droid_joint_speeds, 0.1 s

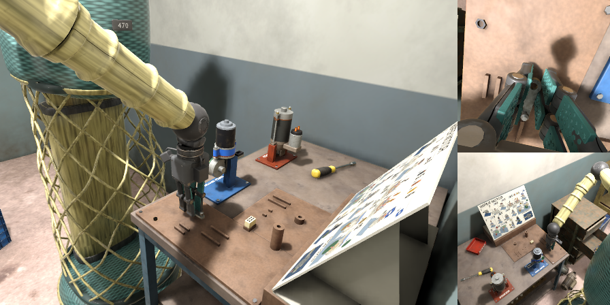R joints 94 26 47 118 71 52 -82, 545 -51 35, 1 1 -100, 2 100 1, 14. Torso joints 822. Base. Camera 1003 -466 490, -57 69 -43, 75 66 6

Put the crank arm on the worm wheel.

[-0.07, 0.29, 0.16, 0.31, -0.64, -0.08, 0.84, 1.00, -0.037, 0.000, 0.000, 0.00]
